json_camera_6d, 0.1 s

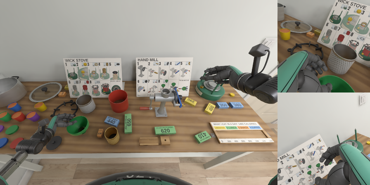R 299 -77 477, -59 -1 81, 70 -50 51, 36, tips 15 21 124, 24 72 126, 6 72 125, -10 40 66, -21 39 60. L -390 158 634, 53 5 84, 71 51 -48, 30, tips 15 -24 125, 21 -69 125, 4 -70 125, -13 -70 122, -27 -72 109. Base. Head 0 46. Camera 649, 0 -70 -72
{"right": {"position": [0.299, -0.077, 0.477], "rotation": [-0.400, -0.866, -0.302, 0.702, -0.501, 0.507], "gripper": 0.036, "thumb": [0.015, 0.021, 0.124], "index": [0.024, 0.072, 0.126], "middle": [0.006, 0.072, 0.125], "ring": [-0.010, 0.040, 0.066], "little": [-0.021, 0.039, 0.060]}, "left": {"position": [-0.390, 0.158, 0.634], "rotation": [0.458, -0.857, -0.235, 0.710, 0.512, -0.483], "gripper": 0.030, "thumb": [0.015, -0.024, 0.125], "index": [0.021, -0.069, 0.125], "middle": [0.004, -0.070, 0.125], "ring": [-0.013, -0.070, 0.122], "little": [-0.027, -0.072, 0.109]}, "base": [0.000, 0.000, 0.000], "head": [-0.002, 0.798]}

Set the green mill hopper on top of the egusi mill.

{"right": {"position": [0.299, -0.077, 0.477], "rotation": [-0.400, -0.865, -0.302, 0.702, -0.501, 0.507], "gripper": 0.036, "thumb": [0.015, 0.022, 0.124], "index": [0.024, 0.072, 0.126], "middle": [0.006, 0.073, 0.125], "ring": [-0.010, 0.040, 0.066], "little": [-0.022, 0.039, 0.059]}, "left": {"position": [-0.391, 0.160, 0.636], "rotation": [0.458, -0.857, -0.235, 0.710, 0.512, -0.483], "gripper": 0.023, "thumb": [0.015, -0.032, 0.124], "index": [0.021, -0.066, 0.125], "middle": [0.004, -0.068, 0.125], "ring": [-0.013, -0.064, 0.122], "little": [-0.027, -0.066, 0.109]}, "base": [0.000, 0.000, 0.000], "head": [-0.003, 0.798]}
